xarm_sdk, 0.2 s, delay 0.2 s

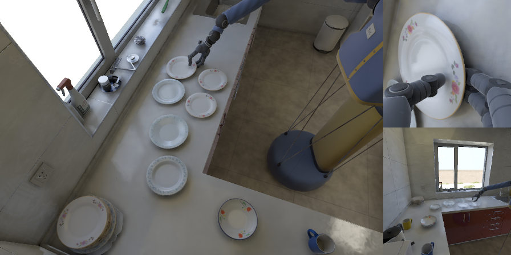R 979 -387 31, 57 19 -80, -76 -26 -60, 12, tips 0 -14 176, 15 20 178, -15 21 178. Base. Camera 898 881 1253, 4 -51 -86, -100 -5 -2
arm.set_servo_cartesian([979.0, -387.2, 30.6, -142.9, -0.2, -71.4])
arm.set_gripper_position(64)
arm.move_thumb(0.0, -13.7, 176.4)
arm.move_index(15.2, 20.1, 178.3)
arm.move_middle(-15.2, 20.5, 177.9)
base.move(0.0, 0.0, 0.0)

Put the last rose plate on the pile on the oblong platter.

arm.set_servo_cartesian([973.8, -389.2, 46.0, -127.1, 0.1, -71.2])
arm.set_gripper_position(12)
arm.move_thumb(0.0, -5.6, 173.5)
arm.move_index(15.2, 13.8, 176.3)
arm.move_middle(-15.2, 15.1, 176.2)
base.move(-0.1, 0.0, 0.0)
